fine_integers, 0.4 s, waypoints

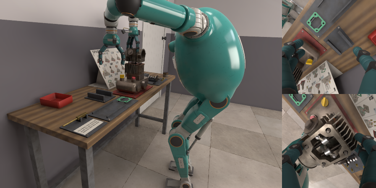R 430 -8 959, -6 11 -99, 72 -68 -12, 101, tips 0 -59 147, 12 60 147, -12 57 147. L 463 248 913, 0 0 -100, 82 58 0, 103, tips 0 61 146, 12 -60 147, -12 -60 147. Base. Camera 39 1105 1063, 26 -91 -33, -96 -29 4
42991,-829,95891,-27738,-11901,226,10083,0,-5905,14659,1152,6029,14707,-1151,5746,14734,46342,24848,91334,14460,27840,-32,10329,0,6051,14586,1152,-6000,14652,-1152,-5975,14691,0,0,0

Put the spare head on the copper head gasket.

42939,-850,94789,-27743,-11904,227,8617,0,-2542,14538,1151,2834,14705,-1152,3060,14716,46268,24853,91346,14460,27839,-31,10340,0,6074,14581,1151,-6016,14694,-1152,-5943,14705,-7,6,0
